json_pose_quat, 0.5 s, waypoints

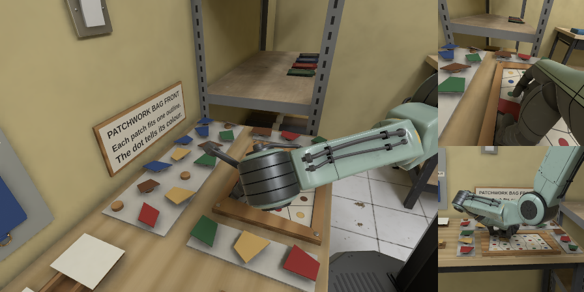R 550 -38 5, 29 -40 -87, -64 -76 14, 23, tips 23 27 128, 22 86 130, 8 52 88, -13 49 78. Base. Camera 606 403 384, 2 -85 -53, -100 1 -4
{"arm": {"position": [0.550, -0.038, 0.005], "rotation": [0.149, 0.913, -0.314, 0.212], "gripper": 0.023, "thumb": [0.023, 0.027, 0.128], "index": [0.022, 0.086, 0.130], "middle": [0.008, 0.052, 0.088], "ring": [-0.013, 0.049, 0.078]}, "base": [0.000, 0.000, 0.000]}

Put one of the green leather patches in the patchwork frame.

{"arm": {"position": [0.571, -0.059, 0.028], "rotation": [0.118, 0.933, -0.288, 0.181], "gripper": 0.030, "thumb": [0.022, 0.023, 0.128], "index": [0.021, 0.089, 0.130], "middle": [0.008, 0.052, 0.089], "ring": [-0.013, 0.048, 0.080]}}
